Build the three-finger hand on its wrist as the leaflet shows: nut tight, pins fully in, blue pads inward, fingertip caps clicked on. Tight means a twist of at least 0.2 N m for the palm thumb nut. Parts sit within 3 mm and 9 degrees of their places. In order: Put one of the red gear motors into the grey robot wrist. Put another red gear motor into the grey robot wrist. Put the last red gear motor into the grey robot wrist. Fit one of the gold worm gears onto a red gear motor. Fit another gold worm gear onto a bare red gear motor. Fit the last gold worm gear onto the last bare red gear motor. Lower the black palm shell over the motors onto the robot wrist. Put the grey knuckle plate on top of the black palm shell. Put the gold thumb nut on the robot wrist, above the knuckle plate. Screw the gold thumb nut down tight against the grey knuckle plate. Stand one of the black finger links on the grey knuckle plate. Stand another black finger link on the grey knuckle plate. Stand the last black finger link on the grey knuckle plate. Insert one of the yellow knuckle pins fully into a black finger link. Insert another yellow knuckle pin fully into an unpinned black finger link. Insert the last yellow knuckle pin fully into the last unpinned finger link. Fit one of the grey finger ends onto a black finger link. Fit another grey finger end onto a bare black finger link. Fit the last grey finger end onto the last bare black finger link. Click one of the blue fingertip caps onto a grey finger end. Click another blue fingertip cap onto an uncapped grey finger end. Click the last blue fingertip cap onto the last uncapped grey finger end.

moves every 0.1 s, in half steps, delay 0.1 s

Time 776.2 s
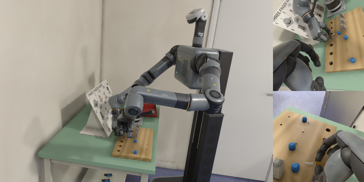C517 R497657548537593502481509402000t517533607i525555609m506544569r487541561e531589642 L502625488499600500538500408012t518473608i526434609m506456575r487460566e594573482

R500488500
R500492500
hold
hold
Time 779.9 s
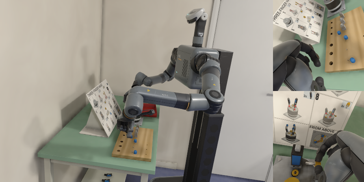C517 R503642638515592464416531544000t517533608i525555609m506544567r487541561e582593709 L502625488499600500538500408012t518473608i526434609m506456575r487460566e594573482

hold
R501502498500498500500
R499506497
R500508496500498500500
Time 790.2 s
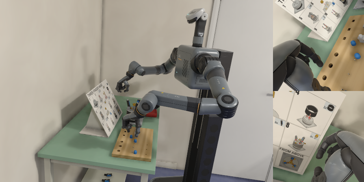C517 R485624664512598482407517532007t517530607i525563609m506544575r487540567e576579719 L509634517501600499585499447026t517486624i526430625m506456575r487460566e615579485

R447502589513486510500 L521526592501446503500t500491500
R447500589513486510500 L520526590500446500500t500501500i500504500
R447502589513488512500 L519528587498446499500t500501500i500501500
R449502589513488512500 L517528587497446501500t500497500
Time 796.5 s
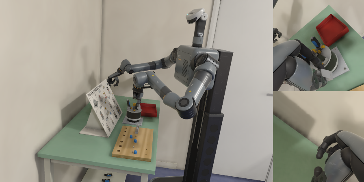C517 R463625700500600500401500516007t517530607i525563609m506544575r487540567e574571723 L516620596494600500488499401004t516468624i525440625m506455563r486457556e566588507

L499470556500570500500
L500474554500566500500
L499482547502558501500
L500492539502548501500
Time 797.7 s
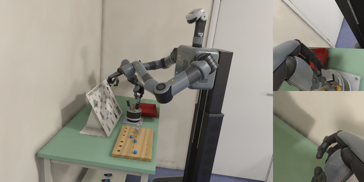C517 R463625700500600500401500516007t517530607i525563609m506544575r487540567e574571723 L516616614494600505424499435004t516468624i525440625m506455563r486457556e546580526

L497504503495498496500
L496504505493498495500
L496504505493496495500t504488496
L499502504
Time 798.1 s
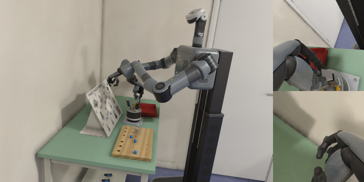C517 R463625700500600500401500516007t517530607i525563609m506544575r487540567e574571723 L515617615498600501426499433004t517468624i525440625m506455563r486457556e545579529

hold
hold
L501500498501504498500
L500502500503506499500
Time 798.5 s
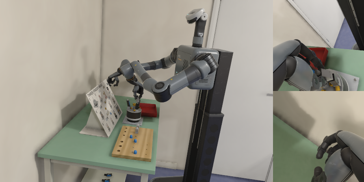C517 R463625700500600500401500516007t517530607i525563609m506544575r487540567e574571723 L515617615498600500425499434004t517468623i525440625m506455563r486457556e545579529

L501504503503504499500
L501506503
L502506501
L501506498
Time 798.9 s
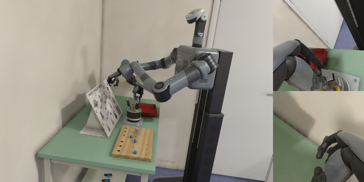C517 R463625700500600500401500516007t517530607i525563609m506544575r487540567e574571723 L515618615499600502424500435004t517468623i525440625m506455563r486457556e545580530

hold
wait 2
L500502500
L500504500
L500506500
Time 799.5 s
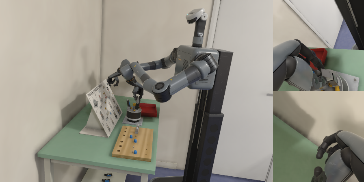C517 R463625700500600500401500516007t517530607i525563609m506544575r487540567e574571723 L515619615499600502424500435004t517468623i525440625m506455563r486457556e545580530

L500506500
hold
hold
hold
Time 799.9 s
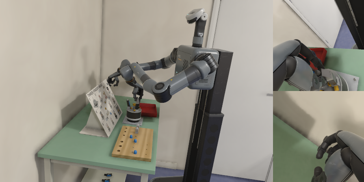C517 R463625700500600500401500516007t517530607i525563609m506544575r487540567e574571723 L515620615499600502424500435004t517468623i525440625m506455563r486457556e545580530

L500500500
L500502500
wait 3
Lt501494499i499506498
Lt500499500i500501500
L500498500t500501500i500499500
Lt500501500i500498500
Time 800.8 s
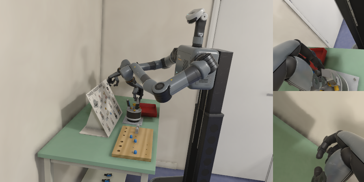C517 R463625700500600500401500516007t517530607i525563609m506544575r487540567e574571723 L515620615499600502424500435005t517469624i525439625m506455563r486457556e545580530

L500492500t500502500i500498500
L500482500t500503500i500498500
L501470498t500505500i500496500m500501504r500501504
L503462499t500503500m500502507r500501505
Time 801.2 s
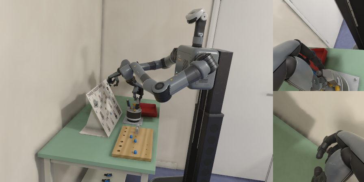C517 R463625700500600500401500516007t517530607i525563609m506544575r487540567e574571723 L515618615499600502424500435009t517471624i525436625m506455563r486457556e545579529

L500466500m500501508r500500506
L500476500m500500507r500501506
hold
Lm500500503r500501504
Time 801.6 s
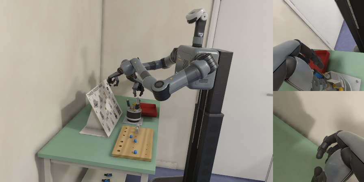C517 R463625700500600500401500516007t517530607i525563609m506544575r487540567e574571723 L515611615499600502424500435012t517474624i525433625m506456572r487459564e544577529

L500500500r500501502
hold
hold
L500492500t500502500i500498500
L500486500
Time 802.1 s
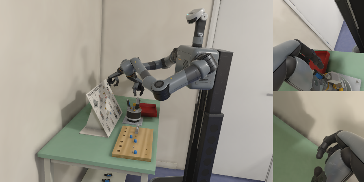C517 R463625700500600500401500516007t517530607i525563609m506544575r487540567e574571723 L515611615499600502424500435012t517474624i525433625m506456574r487460567e544577529

L500478496
L501478492500504500500
L502492479500510500500
L503514465498514499500
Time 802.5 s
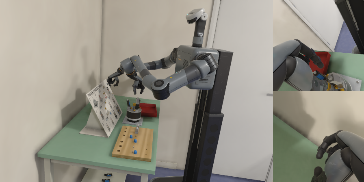C517 R463625700500600500401500516007t517530607i525563609m506544575r487540567e574571723 L515607614499600502423500437015t517476624i525432625m506456574r487460566e543576528

L503542449498520499500
L506566438500528500500
L506580431500530500500
L507584429498530499500
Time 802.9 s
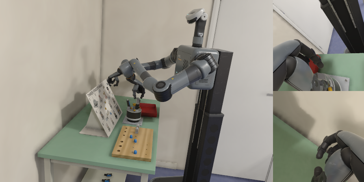C517 R463625700500600500401500516007t517530607i525563609m506544575r487540567e574571723 L516617602499600502413500451015t517476624i525432625m506456574r487460566e547579523

L506584431498532499500e515502474
L506584431498532499500e509492471
L506576438499528502500e509496478
L506564447499522502500
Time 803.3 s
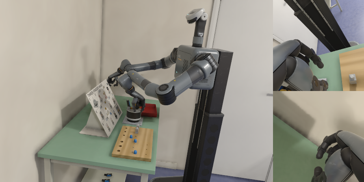C517 R463625700500600500401500516007t517530607i525563609m506544575r487540567e574571723 L517636587500600501404500472015t517476624i525432625m506456574r487460566e550579517

L504544463498516499500
L504528478498510499500
L502512490500506500500
hold
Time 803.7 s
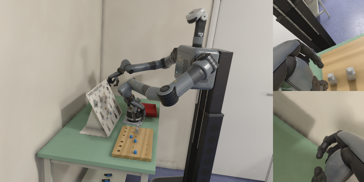C517 R463625700500600500401500516007t517530607i525563609m506544575r487540567e574571723 L518645580500600501402500482015t517476624i525432625m506456574r487460566e552580516

hold
L500500500
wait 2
L500508500
L500520500
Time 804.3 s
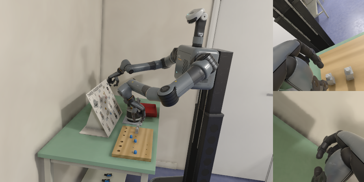C517 R463625700500600500401500516007t517530607i525563609m506544575r487540567e574571723 L518645580500600501401500483015t517476624i525432625m506456574r487460566e552580516

L500534500498500499500
L499540502
L499534502
L500522500
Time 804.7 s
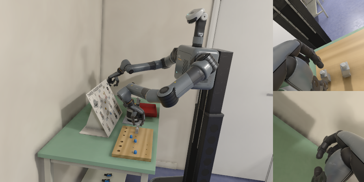C517 R463625700500600500401500516007t517530607i525563609m506544575r487540567e574571723 L518653580500600500402500483015t517476624i525432625m506456574r487460566e552583519

L501510498
hold
hold
L500500500
hold
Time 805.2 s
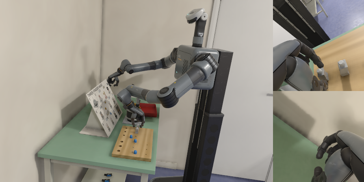C517 R463625700500600500401500516007t517530607i525563609m506544575r487540567e574571723 L518654580500600500401500483015t517476624i525432625m506456574r487460566e552583519

hold
Lt500494500i499506500
hold
Lt500494500i499507500
Lt500495500i499507500
Lt500495500i499507500
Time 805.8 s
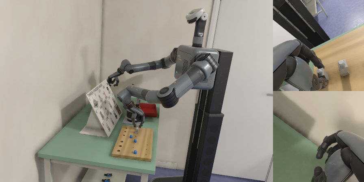C517 R463625700500600500401500516007t517530607i525563609m506544575r487540567e574571723 L518654580500600500401500483005t517469624i525438626m506456574r487460566e552583519

Lt500499500i499504499
Lt501495498i500507497r500500499
Lt501490496i499511495m500500497r500500497
Lt502487496i499513495
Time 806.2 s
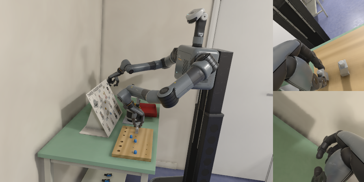C517 R463625700500600500401500516007t517530607i525563609m506544575r487540567e574571723 L518654580500600500402500483004t516469624i525440625m506456574r487460565e552583519

Lm500500497r500500497
Lm500500497r500500497
Lm500500497r500500497
Lm500500497r500500497
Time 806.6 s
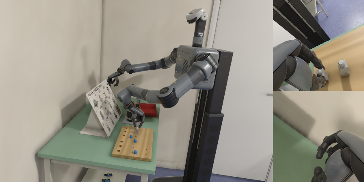C517 R463625700500600500401500516007t517530607i525563609m506544575r487540567e574571723 L518654580500600500402500483003t516468623i525440625m506456570r487460561e552583519

hold
Lm500500497r500499497
L500496500
L500490500
L500480500m500499498r500499499
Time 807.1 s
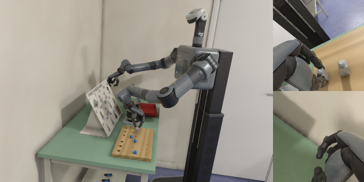C517 R463625700500600500401500516007t517530607i525563609m506544575r487540567e574571723 L518654580500600500402500483003t516468623i525440625m506456566r487459558e552583519

L500470500
L499458502500496500500
L497444507500488500500t503490497i499511496m500500499r500499499
L494434515500474500500t503494499i500507498
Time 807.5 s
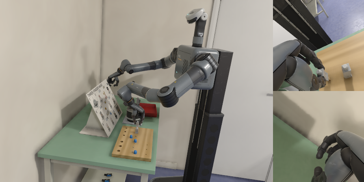C517 R463625700500600500401500516007t517530607i525563609m506544575r487540567e574571723 L518646581500600500402500480004t516468623i525441625m506455564r487458557e552581516

L491426522498460499500t503495499i500506498m500500501r500500501
L486422531497448501500t502494499i499507498
L483422543497438501500t502492498i499509497m500500501r500500501e500486485
L478432554497432501500t502490498i499510497m500500499e497488490
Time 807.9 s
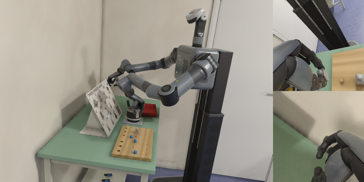C517 R463625700500600500401500516007t517530607i525563609m506544575r487540567e574571723 L515630586499600498413498450005t517469624i525440625m506455565r487458558e552578513

L473442562497428501500t502489497i499511496r500499499
L468454574499428502500t502488497i499512496
L467466582499428502500t502488496
L465472587499428502500
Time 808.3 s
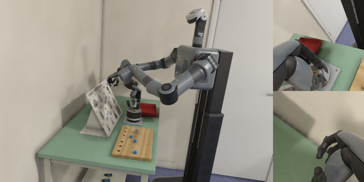C517 R463625700500600500401500516007t517530607i525563609m506544575r487540567e574571723 L509618600500600496450496413004t516468624i525441625m506455564r486457557e550577516

L462474588497428501500i499512495
L464480585500434500500
L470490576500442500500
L476500559499452502500
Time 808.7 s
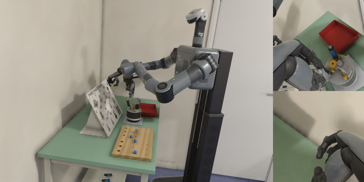C517 R463625700500600500401500516007t517530607i525563609m506544575r487540567e574571723 L502613618503600495498495400003t516468623i525441625m506455564r486457557e546578525

L484508541499466502500
L490514524499480502500
L496516509t503491498i499511497
L497514501t503492498i499509497
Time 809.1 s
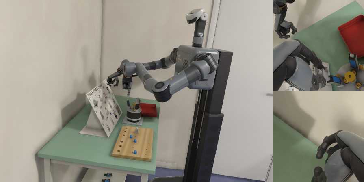C517 R463625700500600500401500516007t517530607i525563609m506544575r487540567e574571723 L498615626504600495520494402003t516468623i525441625m506455564r486457557e545580529

Lt503495499i499506498
Lm500500501r500501501
Lm500500502r500501502
hold
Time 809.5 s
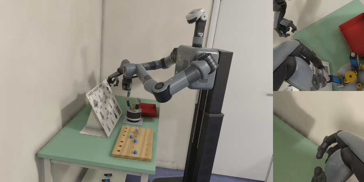C517 R463625700500600500401500516007t517530607i525563609m506544575r487540567e574571723 L498616626504600495520494402004t517469623i525440625m506455564r486457557e545580529

hold
L503502499502502501500
L503504499504504501500
L501506498506506502500
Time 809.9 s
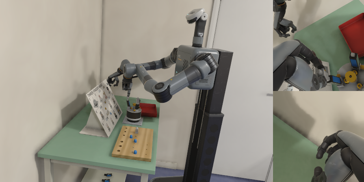C517 R463625700500600500401500516007t517530607i525563609m506544575r487540567e574571723 L498616626503600496519495402005t517469623i525440625m506455566r487458559e546581529

L501504498506508502500
L501504498
hold
hold
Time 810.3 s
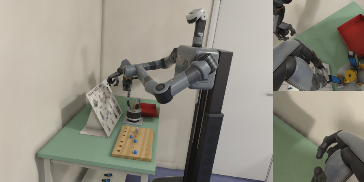C517 R463625700500600500401500516007t517530607i525563609m506544575r487540567e574571723 L498617626502600499515498401005t517469623i525440625m506455566r487458559e547581528

hold
hold
L501502498500502500500
L500504500
L497506501
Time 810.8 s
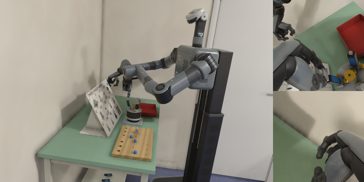C517 R463625700500600500401500516007t517530607i525563609m506544575r487540567e574571723 L498618626502600499514498401005t517469623i525440625m506455566r487458559e547581528

L500506500
L503506499
hold
L500500500
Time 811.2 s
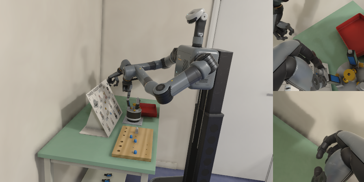C517 R463625700500600500401500516007t517530607i525563609m506544575r487540567e574571723 L498619626502600498514498401005t517469623i525440625m506455566r487458559e547582528

hold
hold
hold
L500502500
L500506500
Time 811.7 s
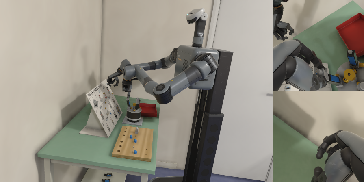C517 R463625700500600500401500516007t517530607i525563609m506544575r487540567e574571723 L498619626502600499514498401005t517469623i525440625m506455566r487458559e547582528

L503506499t500494499m500500501
L503506499
L500504500
hold
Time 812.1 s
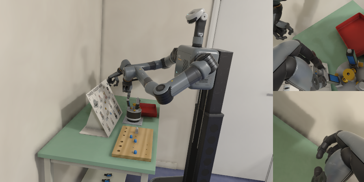C517 R463625700500600500401500516007t517530607i525563609m506544575r487540567e574571723 L498620626502600499514498401004t516469624i525440625m506455567r487458559e547582528

hold
Lt502496499i500504499
L501498498t501499500i500501500
Lt500501500i500499500
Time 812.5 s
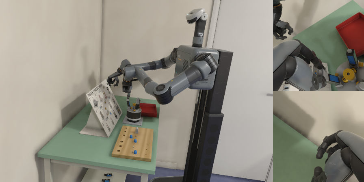C517 R463625700500600500401500516007t517530607i525563609m506544575r487540567e574571723 L498620626502600498514498401005t516469624i525440625m506455567r487458559e547582528

L500498500i500499500
L500492500t500502500i500498500
L500482500t500503500i500498500
L500470500t500505500i500495500m500500501r500500501
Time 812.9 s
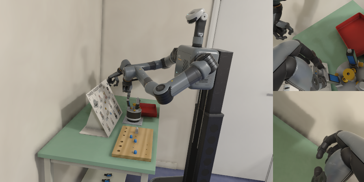C517 R463625700500600500401500516007t517530607i525563609m506544575r487540567e574571723 L498619626502600498514498401008t516471624i525438625m506455567r487458559e547581528

L500462500t500503500m500501504r500501504
L500466500m500500505r500501505
L500476500t501500500m500500505r500501505
L500488500m500500504r500501504
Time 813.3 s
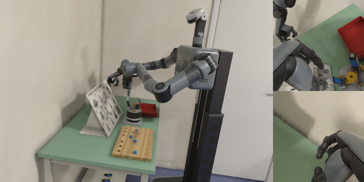C517 R463625700500600500401500516007t517530607i525563609m506544575r487540567e574571723 L498612626502600499514498401013t516474624i525433625m506456571r487459563e545579528

hold
Lm500500502
Lm500500501r500500501
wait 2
L500492500t500502500i500498500
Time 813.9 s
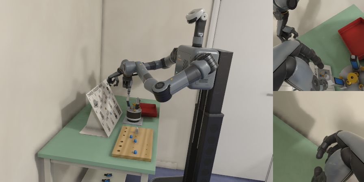C517 R463625700500600500401500516007t517530607i525563609m506544575r487540567e574571723 L498611626502600499514498401013t517474624i525433625m506456575r487460567e545579528

L501486498
L501478496500498500500
L504476491500492500500
L507484477500482500500
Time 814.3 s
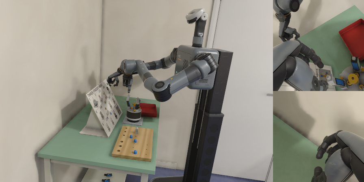C517 R463625700500600500401500516007t517530607i525563609m506544575r487540567e574571723 L499607625502600499517498401016t517476624i525431626m506456575r487460567e545578527

L512500460500470500500
L517522440500456500500
L523542425500444500500
L526554418500438500500
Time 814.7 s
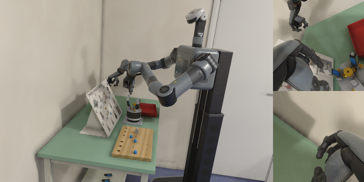C517 R463625700500600500401500516007t517530607i525563609m506544575r487540567e574571723 L502611613502600499546498411016t517476624i525431626m506456575r487460567e555584516

L527560416499436502500
L528562414497434501500
L528562414497434501500
L526562413497434501500
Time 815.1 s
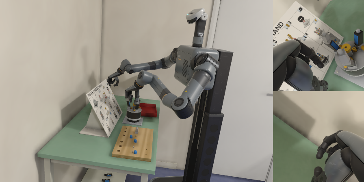C517 R463625700500600500401500516007t517530607i525563609m506544575r487540567e574571723 L508624595502600500583499444016t517476624i525431626m506456575r487460567e575594506

L526562413497434501500
L526562413497434501500
L525560415497436501500
L524554423497442501500
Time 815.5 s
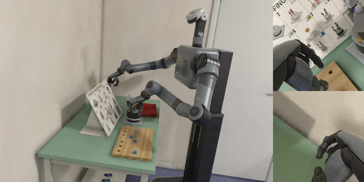C517 R463625700500600500401500516007t517530607i525563609m506544575r487540567e574571723 L514637576501600500599499489016t517476624i525431626m506456575r487460567e596599504

L522548435497452501500
L514536454497466501500
L507522471497478501500
L503510486498488499500
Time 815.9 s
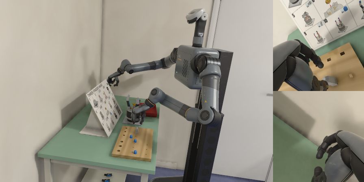C517 R463625700500600500401500516007t517530607i525563609m506544575r487540567e574571723 L517645566500600500599500516016t517476624i525431626m506456575r487460567e606601505

L501504496
hold
hold
hold
L500510500
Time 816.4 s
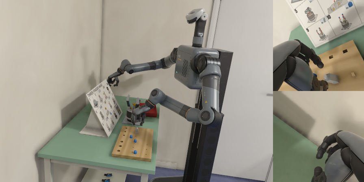C517 R463625700500600500401500516007t517530607i525563609m506544575r487540567e574571723 L518645565500600499598500518016t517476624i525431626m506456575r487460567e606602505

L500520500
L502532501502502501500e503498497
L502540501e505498498
L501534498e504500501
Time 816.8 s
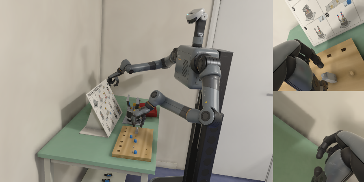C517 R463625700500600500401500516007t517530607i525563609m506544575r487540567e574571723 L518650565500600500599500517016t517476624i525431626m506456575r487460567e606602505

L500522500
L500512500
hold
hold
